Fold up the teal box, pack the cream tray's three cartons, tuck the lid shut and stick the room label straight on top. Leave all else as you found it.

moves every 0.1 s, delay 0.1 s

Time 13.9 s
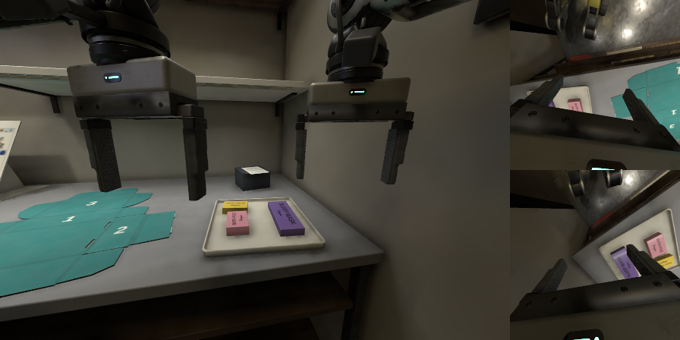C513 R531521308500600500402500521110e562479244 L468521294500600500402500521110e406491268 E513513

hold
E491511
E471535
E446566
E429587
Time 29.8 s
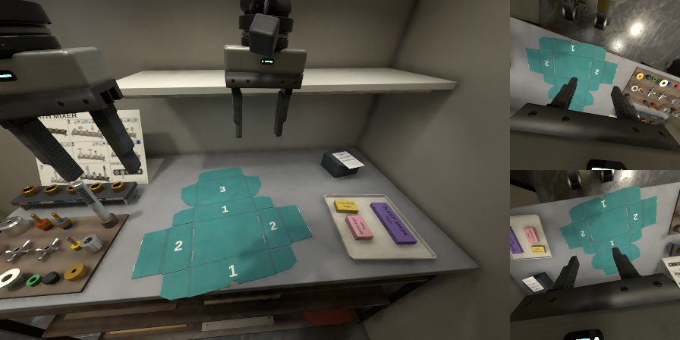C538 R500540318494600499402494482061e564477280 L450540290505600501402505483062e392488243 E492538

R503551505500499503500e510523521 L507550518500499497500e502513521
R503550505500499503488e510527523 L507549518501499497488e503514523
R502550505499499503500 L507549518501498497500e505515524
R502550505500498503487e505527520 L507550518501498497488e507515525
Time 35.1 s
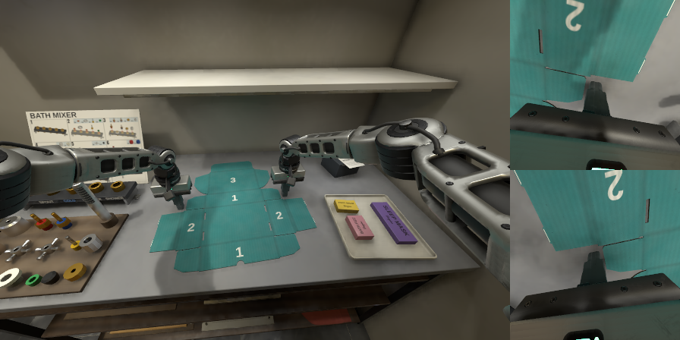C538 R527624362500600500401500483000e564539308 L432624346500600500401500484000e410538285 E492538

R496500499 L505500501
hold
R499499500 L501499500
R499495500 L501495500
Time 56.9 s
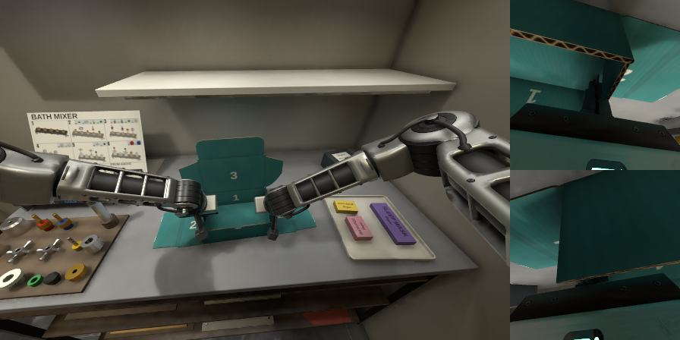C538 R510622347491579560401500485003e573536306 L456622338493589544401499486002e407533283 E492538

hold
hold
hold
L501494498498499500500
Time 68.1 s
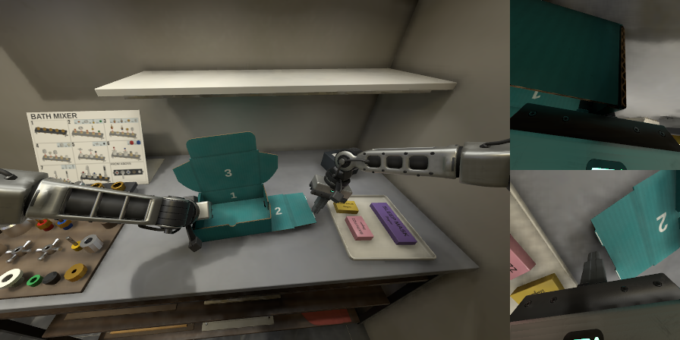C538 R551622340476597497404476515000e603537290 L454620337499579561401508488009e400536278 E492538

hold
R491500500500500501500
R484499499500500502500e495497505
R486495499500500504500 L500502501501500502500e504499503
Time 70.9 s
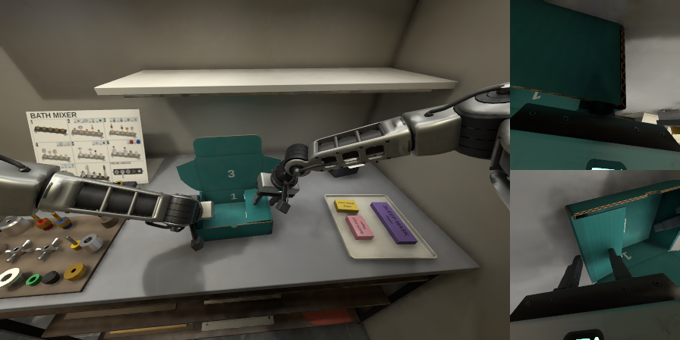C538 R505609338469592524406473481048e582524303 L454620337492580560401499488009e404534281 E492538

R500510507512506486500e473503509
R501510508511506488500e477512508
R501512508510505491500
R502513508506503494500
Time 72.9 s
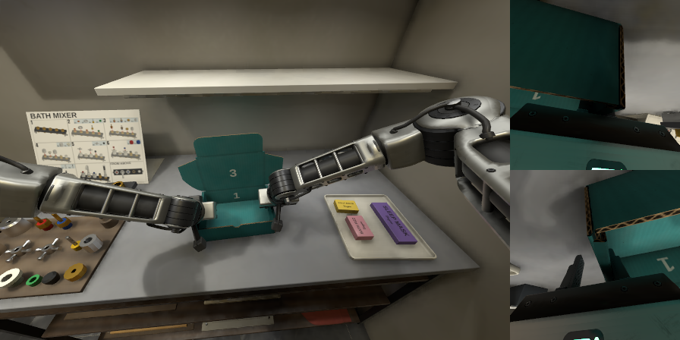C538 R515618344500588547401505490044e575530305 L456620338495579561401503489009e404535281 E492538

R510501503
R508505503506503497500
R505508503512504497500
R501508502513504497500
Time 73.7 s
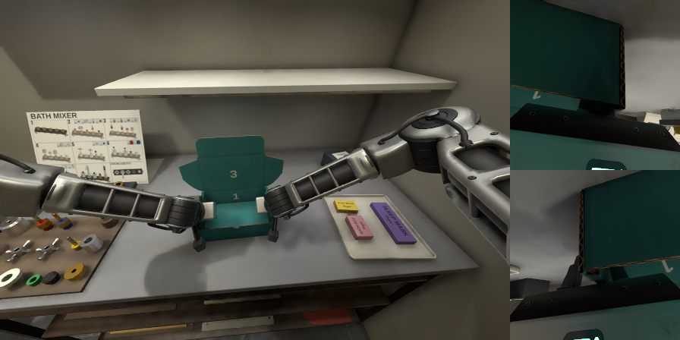C538 R514620344501580560400507493041e572534307 L455620338493579561401500489009e404535282 E492538

R500510500
hold
R501510500
R501510500503502497510
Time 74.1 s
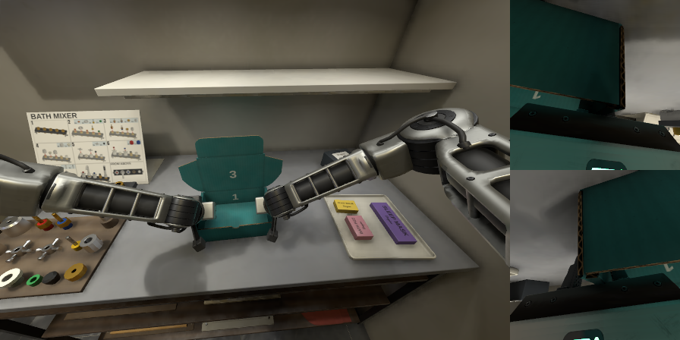C538 R513620345501580560400506493041e571535307 L455620337493580560401500489009e404534282 E492538

hold
R501510500503502498495
hold
R501510500503501498500
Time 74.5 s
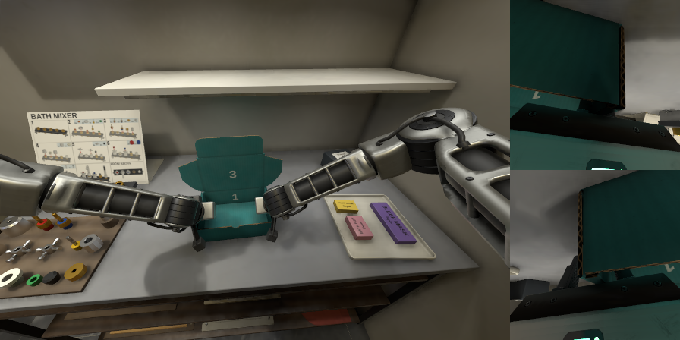C538 R513620345501580560400506494043e571535307 L455620338493580560401500488009e404534282 E492538

hold
R501510500
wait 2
R499501501 L499499503501500501523
R497491500502501498500 L500494502500500500524
R496477495495500499500 L501476495492500499500
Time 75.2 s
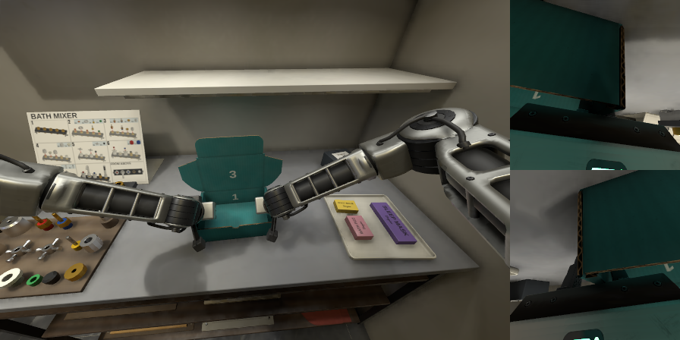C538 R513620344501580560400506493041e571534307 L455620337493580560401500488011e404534282 E492538

R495465488486498501500 L500459485483500497500
R495460483480497503500 L492454480481501493500
R499463482479497504520 L481461481484501487500
R517473484483499503500 L468472485490501481500
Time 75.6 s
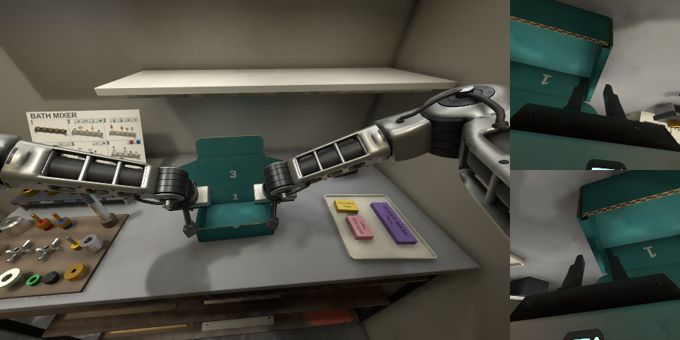C538 R512608340499589545401504490040e575525305 L453606333497590544401502488033e400522277 E492538

R538485486488501501516 L458481488495500476503
R549493489491502499500 L454486489498500474500
R552496491492502499500e539497476 L456487491499500476500
R552499494493502499500 L472491495500500485500
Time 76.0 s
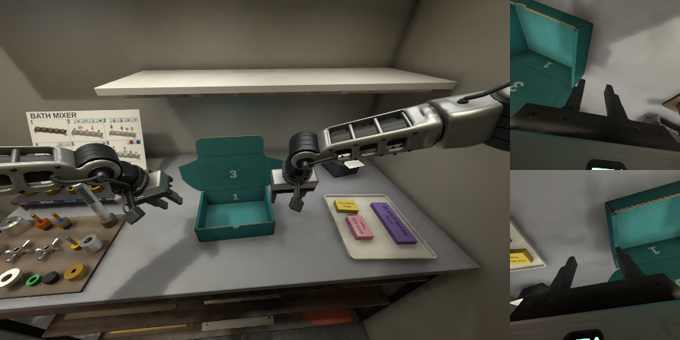C538 R525600334497596526400500490070e590520298 L437596327527590535406533487036e380523254 E492538

R552500496495502499500 L490497498
R553501498495502499500
R553502498495502499500
R552502498495501500500
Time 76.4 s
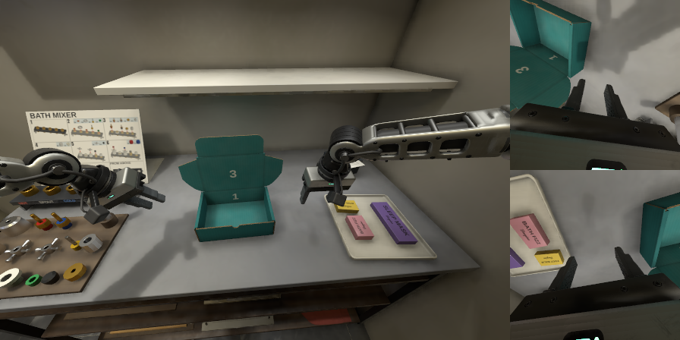C538 R547599332498598518400500493070e606521286 L430594325539585536412545488036e375527245 E492538

R552502498495501499500
R552502498495501499500
R552502498496502499500
R552503498496502500500
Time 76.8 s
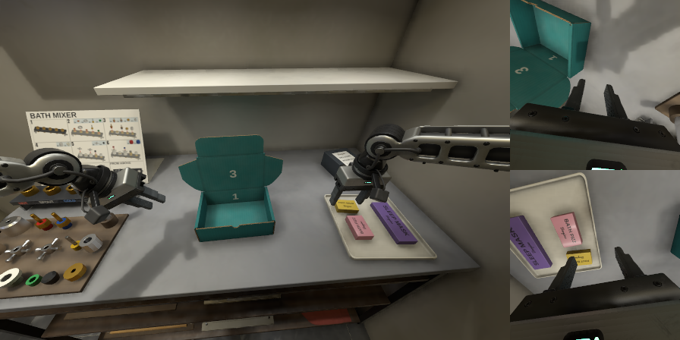C538 R569600331499599510400500494070e616526274 L430594325538585536412545487036e375527245 E492538

R552504498496501500500
R552505497496501499500
R552504498496501499500
R552504498496501499500
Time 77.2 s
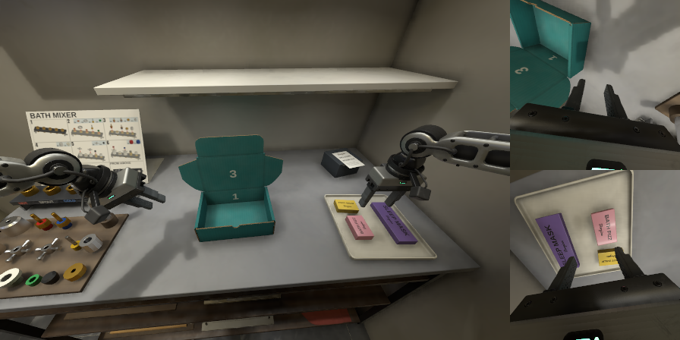C538 R592601330499600505400499496070e622530264 L430594325538585536412545488036e375527245 E492538

R548504498497501499500
R530502498
R511500500499500500500
hold
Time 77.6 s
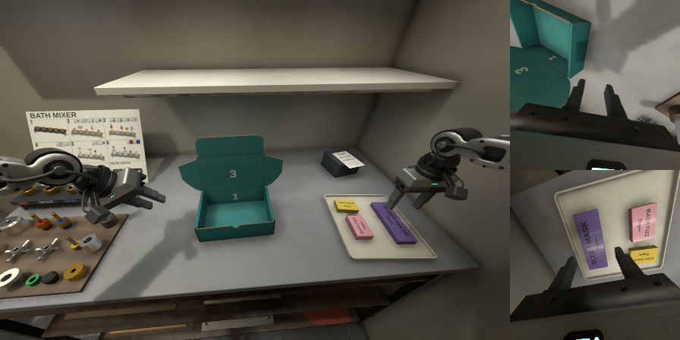C538 R610603329500600500400500498070e624532260 L430594325538585536412545488036e375527245 E492538

hold
hold
hold
R500517501500501500503
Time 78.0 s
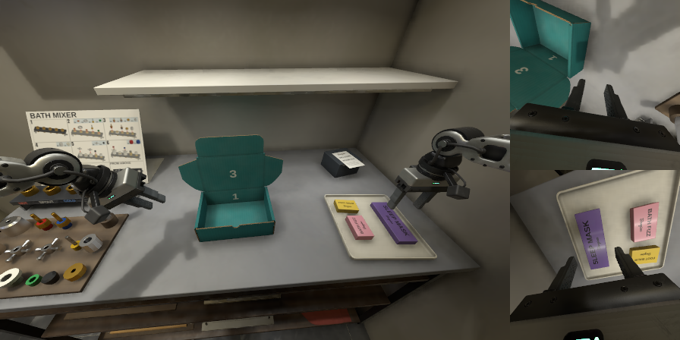C538 R611602329500600500400500498070e624532260 L430594325538585536412545487036e375527245 E492538

R500533501
R501537500500501500500
R500531500
R500526501
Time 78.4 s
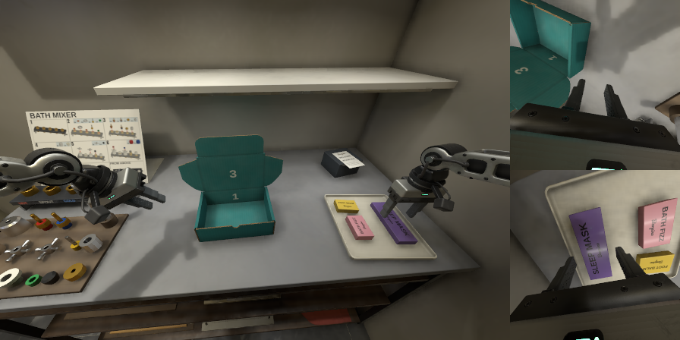C538 R611614330500600500400500499073e622533263 L430594325538585535412545487036e375527245 E492538

R500522501
R500513500
hold
hold
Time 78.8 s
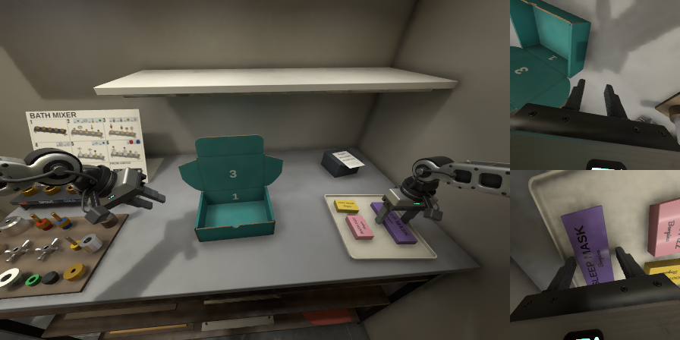C538 R611622330500600500400500499073e621535266 L430594325538585536412545487036e375527245 E492538

R500500500500500500497
hold
R500500500500500500497
hold
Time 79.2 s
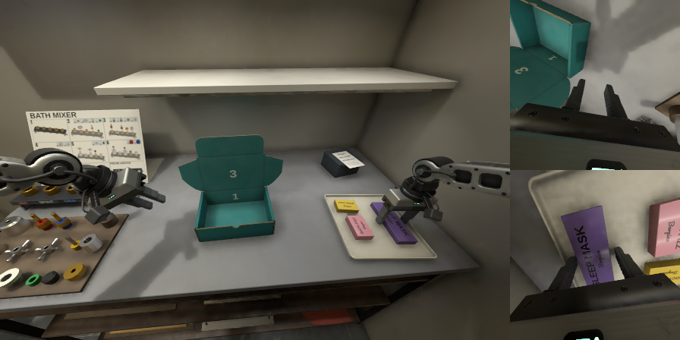C538 R611622330500600500400500499068e621535266 L430594325538585536412545487036e375527245 E492538

R500500500500500500497
hold
R500500500500500500497
hold
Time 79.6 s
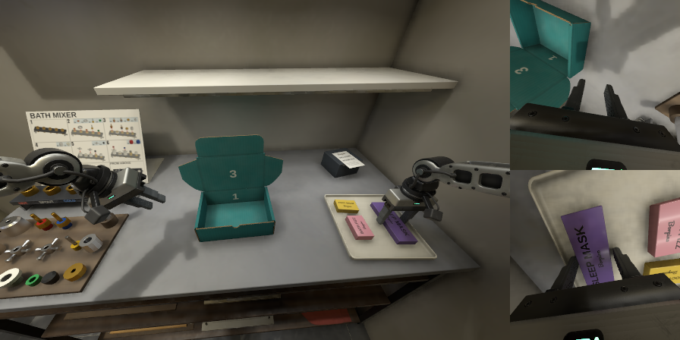C538 R611622330500600500400500499062e621535266 L430594325538585536412545487036e375527245 E492538

R500500500500500500497
hold
R500500500500500500497
hold
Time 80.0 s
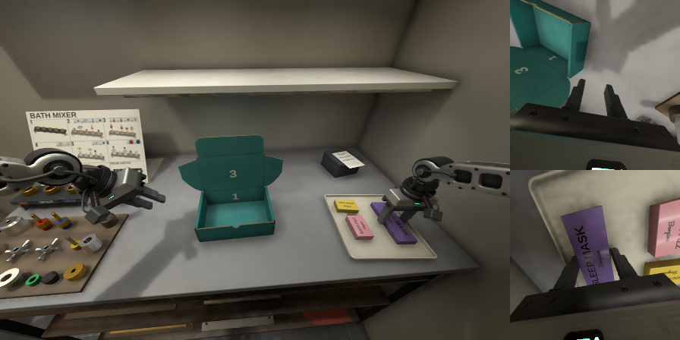C538 R611622330500600500400500499056e621535266 L430594325538585536412545487036e375527245 E492538

R500500500500500500497
hold
R500500500500500500497
hold
R500500500500500500497
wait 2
R498477500
R494456500500501500500
R479455501500508500500
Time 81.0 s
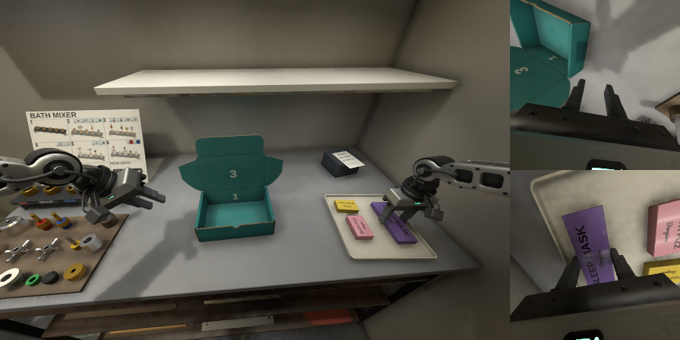C538 R610619330500600500400500499054e622534265 L430594325538585535412545487036e375527245 E492538

R463468501500516499500
R452479501500520499500
R448485501500522500500
R446488501500522501500
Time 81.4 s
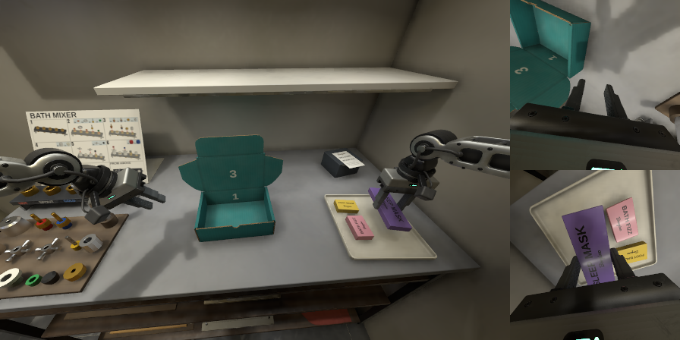C538 R597604330501600500402501518054e622531264 L430594325538585535412545487036e375527245 E492538

R446489501500522501500
R446491500499523500500
R445492500499523500500e480489529
R445495501500524501500
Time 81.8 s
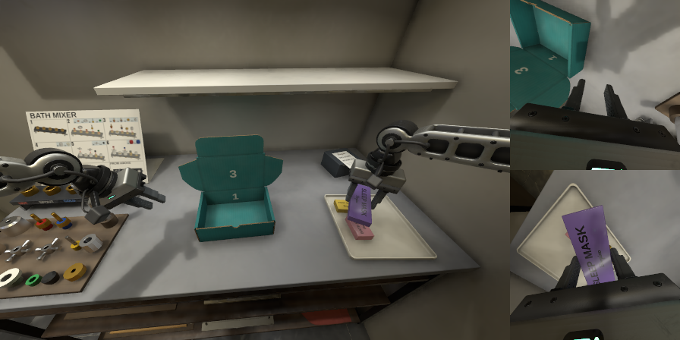C538 R574599330500600500413500549054e616529274 L430594325538585536412545487036e375527245 E492538

R445497502501525501500
R445499501500525500500
R445500501500525500500
R445500501500526501500e464495529
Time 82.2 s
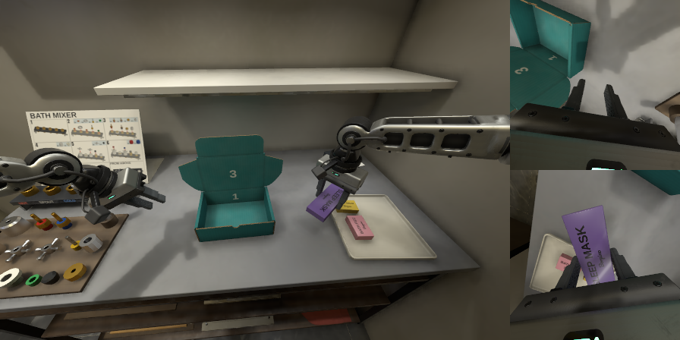C538 R550598331501600500435500576054e605525287 L430594325538585536411545487036e375527245 E492538

R445501500500525501500e461494527
R445501500500520500500
R445502499501515500500
R445503498501511501500
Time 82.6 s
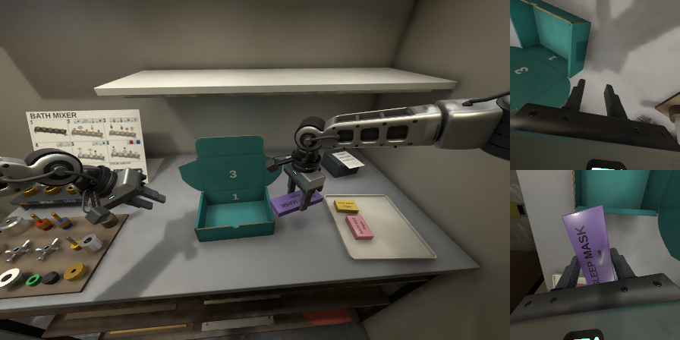C538 R527598331501600500464501593054e588524299 L430594325538585536412545487036e375527245 E492538

R446504498500509501500
R446504498500508500500
R445503498500508500500e450502510
R445504497500508500500
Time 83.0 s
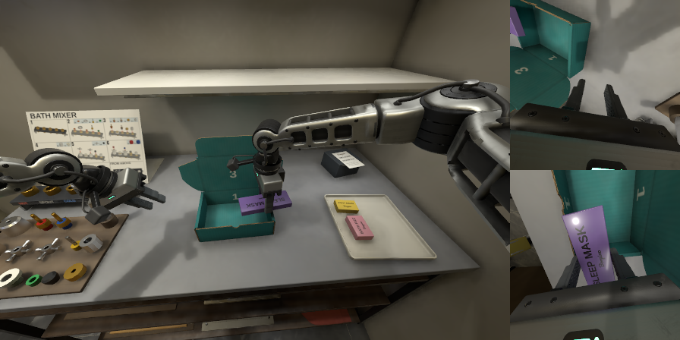C538 R503600330500600500478500598054e569525306 L430594325538585535411545487036e375527245 E492538

R449503498501507501500
R468502499501504501500
hold
R500500500
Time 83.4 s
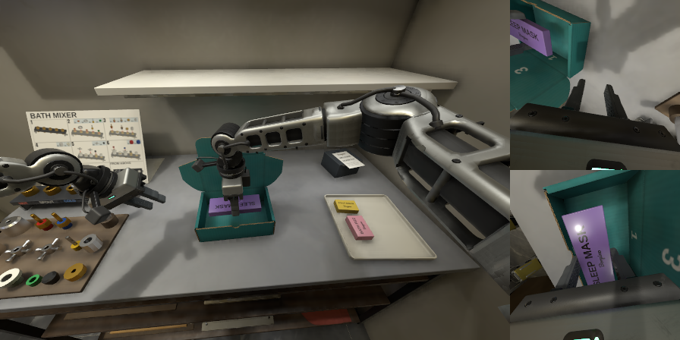C538 R484601329500600500488500599054e550527308 L430594325538585536412545487036e375527245 E492538

R501500500
R500503500500500500500
R501517501
R501534500
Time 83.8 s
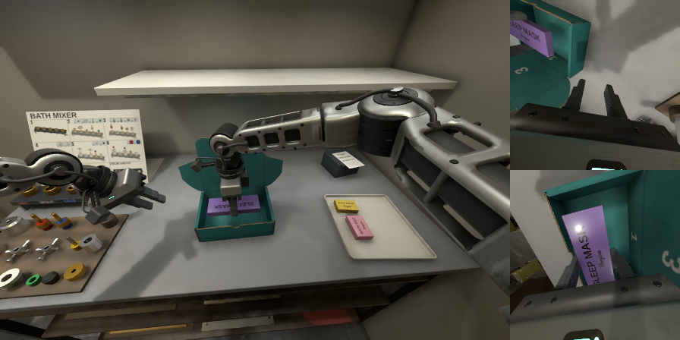C538 R483602329500600500488500599054e550528308 L430594325538585536412545488036e375527246 E492538

R500542500
R500539500
R500529500
R500519500500501500508
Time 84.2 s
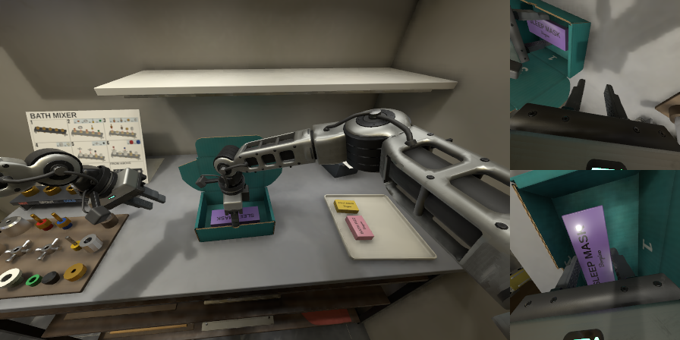C538 R483617329500600500488500599054e548536308 L430594325538585535412545487036e375527245 E492538

R500509500
hold
R500500500
hold
hold
